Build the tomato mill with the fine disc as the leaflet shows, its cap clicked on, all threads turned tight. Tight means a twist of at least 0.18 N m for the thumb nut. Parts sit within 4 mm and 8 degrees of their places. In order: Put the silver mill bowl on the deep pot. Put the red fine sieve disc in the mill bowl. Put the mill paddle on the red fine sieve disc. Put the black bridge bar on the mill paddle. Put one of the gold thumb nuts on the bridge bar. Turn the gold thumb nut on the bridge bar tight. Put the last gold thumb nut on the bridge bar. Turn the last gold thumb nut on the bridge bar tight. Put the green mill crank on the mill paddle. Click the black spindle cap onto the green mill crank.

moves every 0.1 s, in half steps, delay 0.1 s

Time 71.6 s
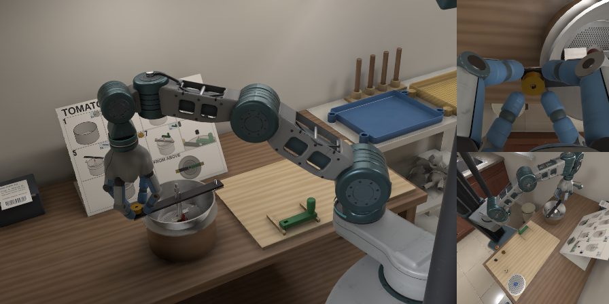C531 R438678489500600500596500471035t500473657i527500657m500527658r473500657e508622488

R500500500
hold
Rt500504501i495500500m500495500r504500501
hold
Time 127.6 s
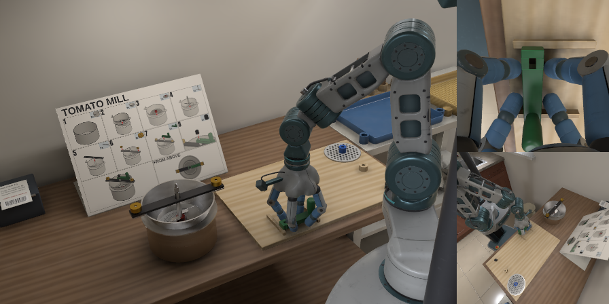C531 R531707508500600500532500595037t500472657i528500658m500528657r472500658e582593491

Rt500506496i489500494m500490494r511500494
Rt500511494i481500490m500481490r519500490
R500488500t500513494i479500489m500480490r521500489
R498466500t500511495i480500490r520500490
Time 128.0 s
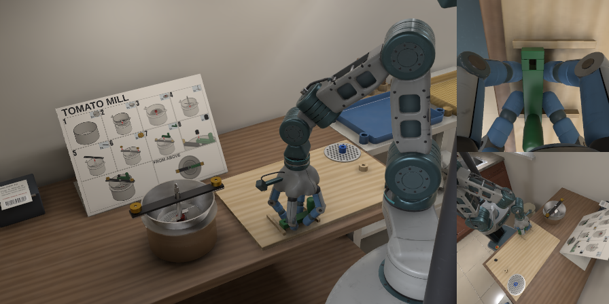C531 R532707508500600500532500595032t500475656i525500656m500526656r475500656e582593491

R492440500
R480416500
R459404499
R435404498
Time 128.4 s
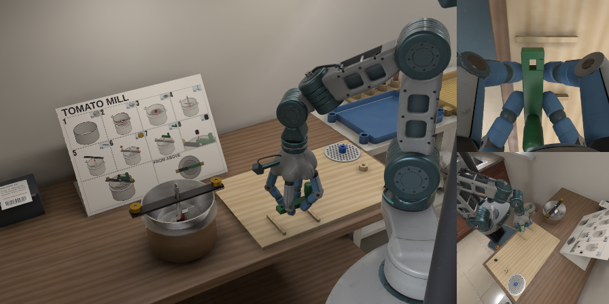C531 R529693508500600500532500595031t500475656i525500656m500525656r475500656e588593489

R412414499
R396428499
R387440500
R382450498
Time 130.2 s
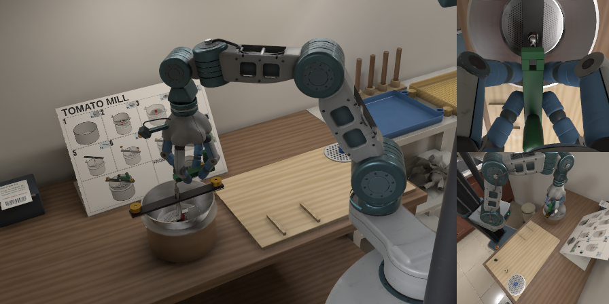C531 R470668507500600500532500595031t500475656i525500656m500525656r475500656e540601492

R489502493503500497500
R489504493503500495500
R491504494
R493506496501502496500
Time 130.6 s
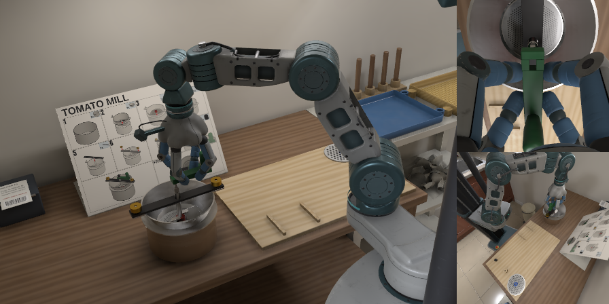C531 R468669506502600501532498595031t500475656i525500656m500525656r475500656e537602490

R496508499
R498512500
R500512500
R502512500
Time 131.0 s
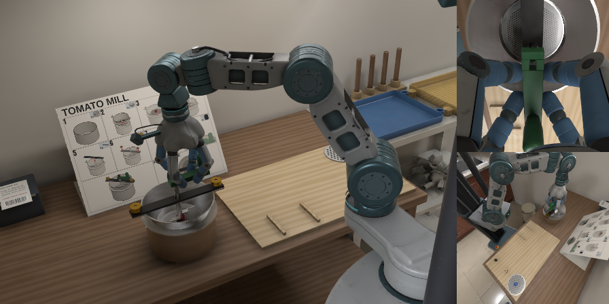C531 R467670505504600502532497595031t500475656i525500656m500525656r475500656e534603490

R500510498
R500510500
R500512500
R500512500
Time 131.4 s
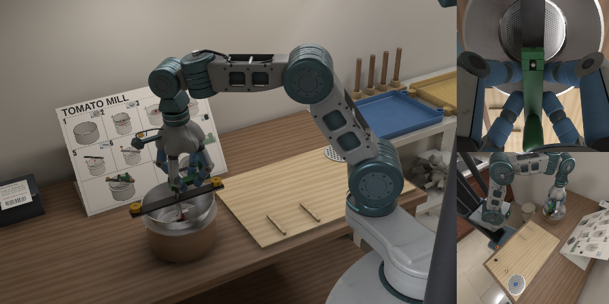C531 R467673505504600502532497595031t500475656i525500656m500525656r475500656e535603490

R500510500
R500508500
R502508502
R500506500
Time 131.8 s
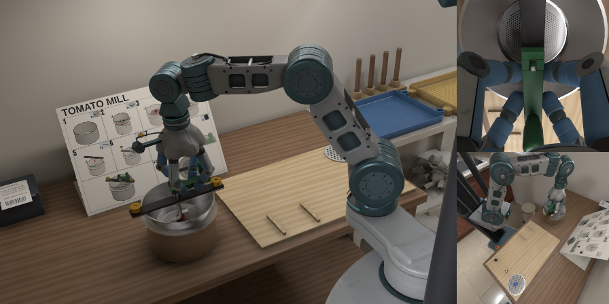C531 R467675505504600502532497595031t500475656i525500656m500525656r475500656e534603490

R500504500
hold
hold
Rt500508497i485499493m500486494r515499493
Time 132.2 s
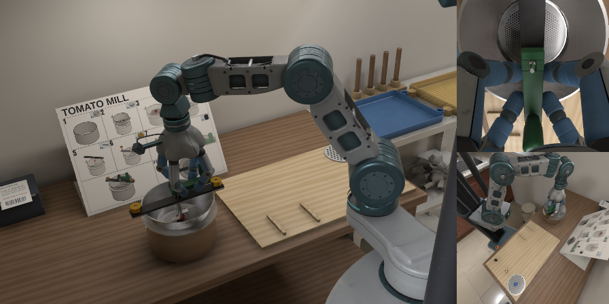C531 R467676505504600502532497595031t500475656i525500656m500525656r475500656e535603490

Rt500503499i495500498m500495498r505500498
Rt500499500i501500500m500501500r499500500
Rt500497500i503500500m500503500r497500500
Rt500496500i504500500m500504500r496500500
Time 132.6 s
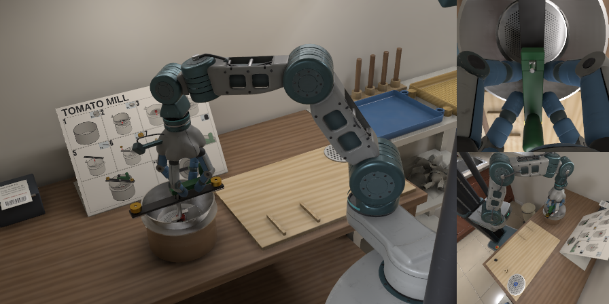C531 R467676505504600502532497595035t500473656i527500656m500527656r473500657e535603491

R500500500
Rt500498500
Rt500498500i503500500m500502500r497500500
Rt500497501i503500501m500503501r496500501
Ri503500501
R500496500t500498502m500502501
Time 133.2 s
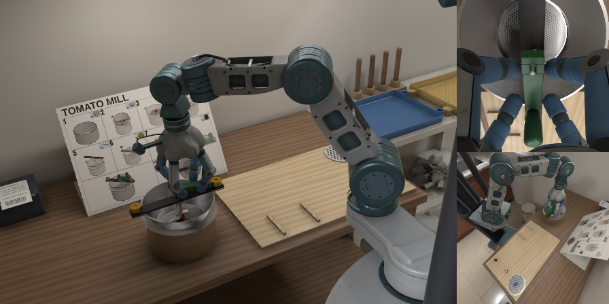C531 R467676505504600502532497595044t500469656i531500657m500531657r468500657e534603490

R500476500t500498501i502500500m500502500
R504450501500500502500r499500500
R518422504499500504500i501500500m500501500
R537408510499500504500
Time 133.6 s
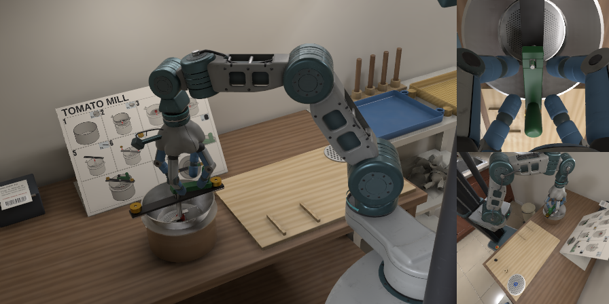C531 R467671505504600502532497595049t500466658i534500657m500534657r467500658e535602490

R569420519497498503500
R600448528497500503500e600480520
R621482537e623484529
R621504535e621484519
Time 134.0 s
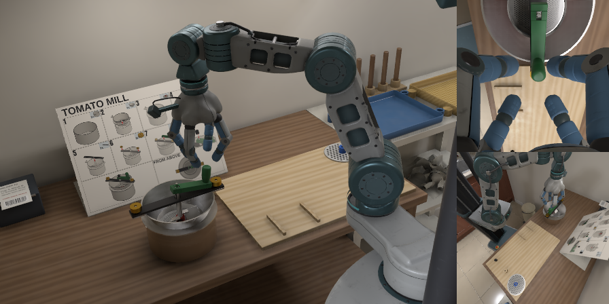C531 R480655509500600501532499595049t500466658i534500657m500534657r466500658e549597490

R618522530e613484507
R620534533
R625538536
R623540536
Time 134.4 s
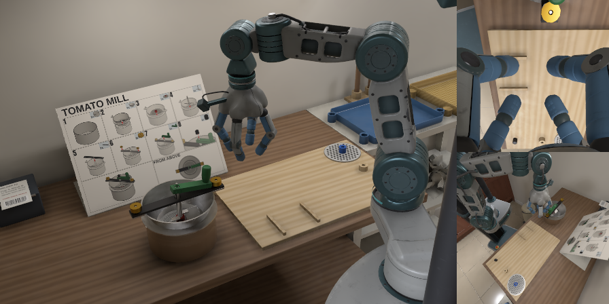C531 R505659516500600500532500595049t500466658i534500657m500534657r466500658e573594492

R622540533
R623540536
R623540536
R623540536
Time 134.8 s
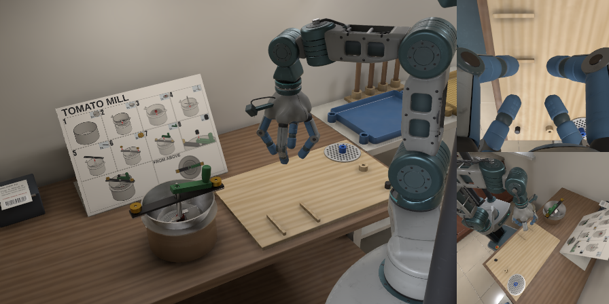C531 R531667524500600500532500595049t500466658i534500657m500534657r466500658e593593488

R622540533
R622540533
R621540535
R621540535
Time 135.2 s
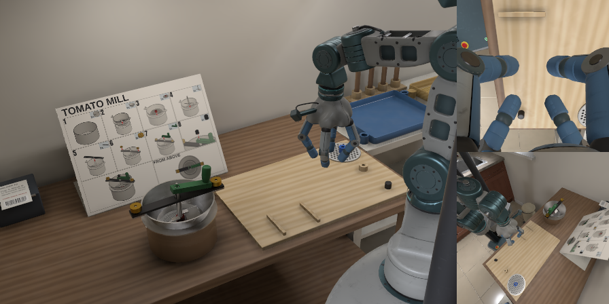C531 R556676531500600500532500595049t500466658i534500657m500534657r466500658e606593482

R621544535
R620546533
R610548531e523502507
R596548528
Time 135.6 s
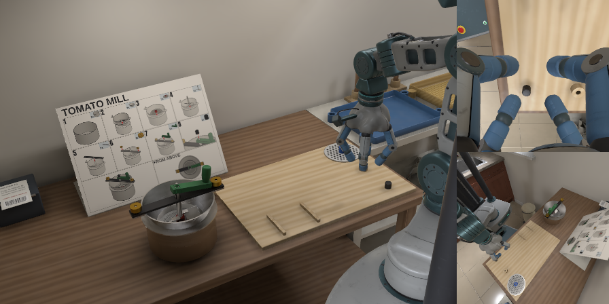C531 R582685539500600499532501595049t500466658i534500657m500534657r466500658e612593479

R569546519
R540538513
R515524505
hold
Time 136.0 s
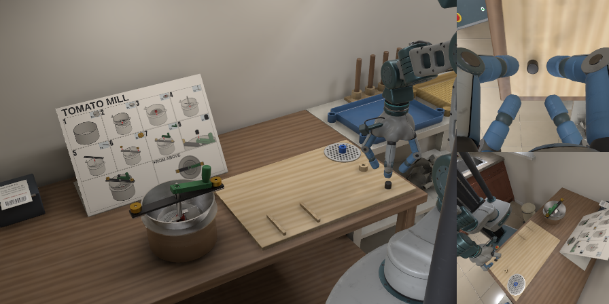C531 R597695543500600499532501595049t500466658i534500657m500534657r466500658e615593483

hold
hold
R500500500
R500506500
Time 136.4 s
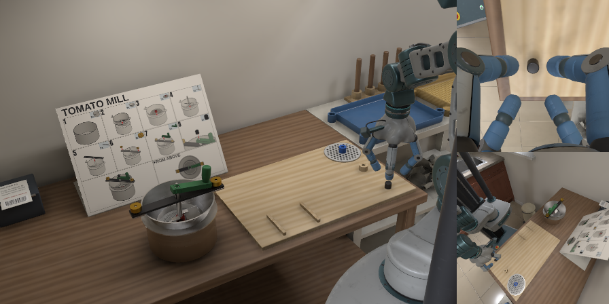C531 R598696543500600500532500595049t500466658i534500657m500534657r466500658e614593484

R500520500
R498534500
R498542500
R498540500
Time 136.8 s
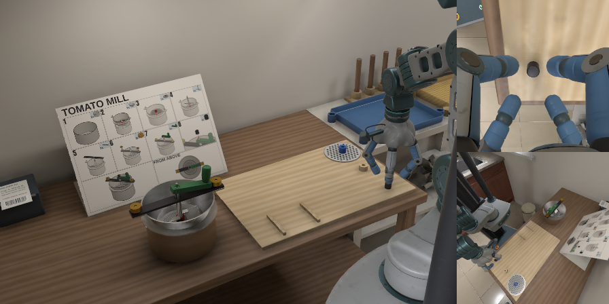C531 R598700543500600500532500595049t500466658i534500657m500534657r466500658e614594486

R500536500
R500526500
hold
hold
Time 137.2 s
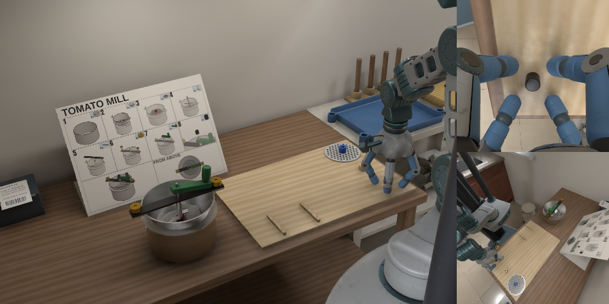C531 R597707543500600500533500595049t500466658i534500657m500534657r466500658e612595491

R500500500
hold
Rt500504500i497500500m500497500r504500500
Rt500505500i496500500m500496500r505500500
Rt500505500i496500500m500496500r505500500
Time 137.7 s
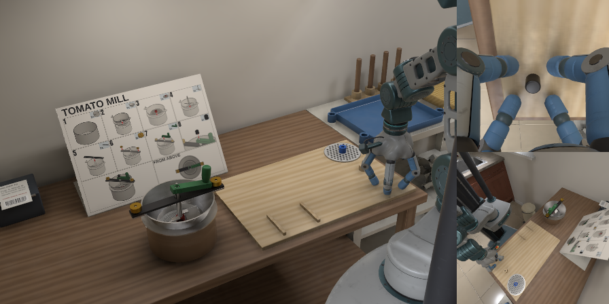C531 R598708543500600500533500595048t500467658i533500657m500534657r467500658e612595491

Rt500505500i496500500m500496500r505500500
Rt500505500i496500500m500496500r505500500
Rt500505500i496500500m500496500r505500500
Rt500505500i496500500m500496500r505500500
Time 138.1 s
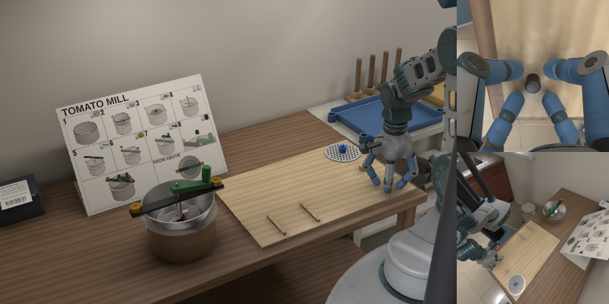C531 R598708543500600500533500595036t500473658i528500657m500529657r473500658e612595491

Rt500505500i496500500m500496500r505500500
Rt500505500i496500500m500496500r505500500
Rt500505500i496500500m500496500r505500500
Rt500506500i496500500m500496500r505500500
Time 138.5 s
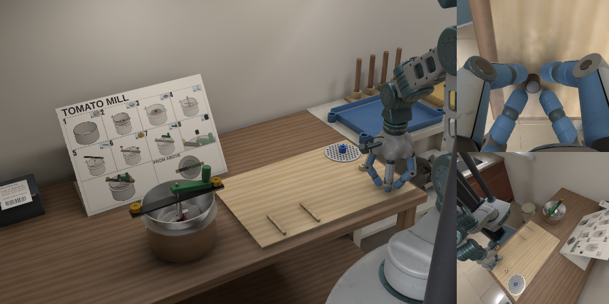C531 R597708543500600500533500595025t500480658i524500657m500524657r479500658e612595491

Rt500506500i496500500m500496500r505500500
Rt500506500i496500500m500496500r505500500
Ri496500500m500495500r506500500
Rt500500499i496500500m500500499r501500499
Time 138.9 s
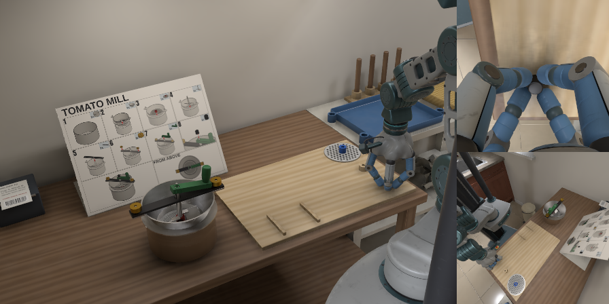C531 R597708543500600500533500595015t500486658i519500657m500520658r484500658e612595491

Rt500505498i497500499m500495498r505500498
Rt500512494i486500493m500484492r516500491
Rt500516491i480500488m500477488r523500486
R500498500i480500488r522500487
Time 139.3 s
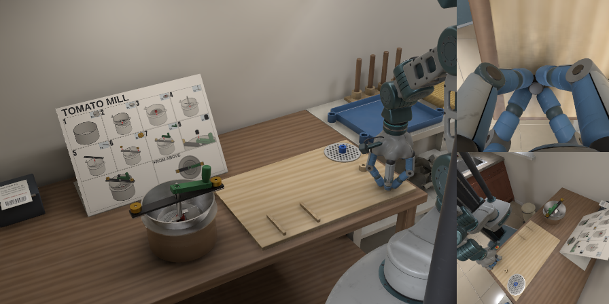C531 R597708543500600500533500595013t500488658i517500657m500520658r486500658e612595491

R500480500r520500488
R498456500t500513493m500477487
R492428498
R483404494i479500488m500475486r521500488
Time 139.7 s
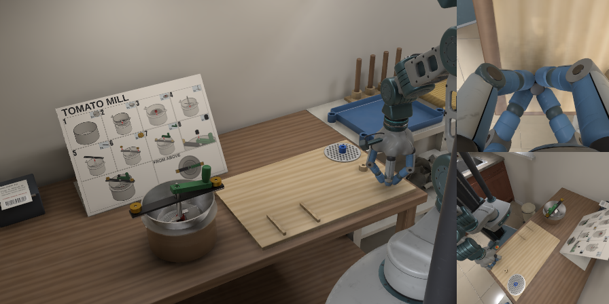C531 R597703543500600500533500595011t500489657i517500657m500520658r487500657e613594488

R461390489t500515491i477500486m500473484r524500485
R440390483t500517490i474501483m500470482r526501483
R419404478t500518489i473501482m500469480r527501482
R402420472i473501482r527501482
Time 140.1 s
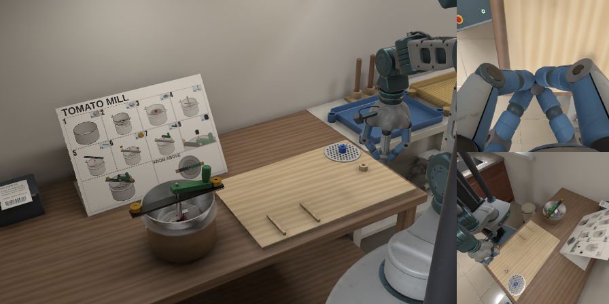C531 R590682541500600501532499595011t500489657i517500657m500520658r487500657e614593477

R388438467i473501482r527501482
R381454465e480498524
R375466464
R375476462t500517490i473501482m500469481r526501483
